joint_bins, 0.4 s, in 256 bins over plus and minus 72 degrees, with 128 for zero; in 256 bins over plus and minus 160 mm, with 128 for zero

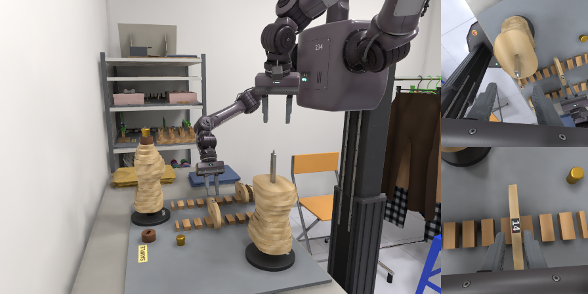R joints 28 45 -50 83 -63 -8 16, 441 -170 135, 2 49 -87, 100 -5 -1, 25. L joints -25 136 35 132 -48 39 -132, 348 162 469, -13 -20 -97, 84 -55 0, 49. Torso joints 931. Base. Camera 736 898 580, -28 -93 -23, -96 29 0

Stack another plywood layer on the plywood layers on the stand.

128 128 128 128 128 128 128 57 128 128 128 128 128 128 128 114 128 128 128 128
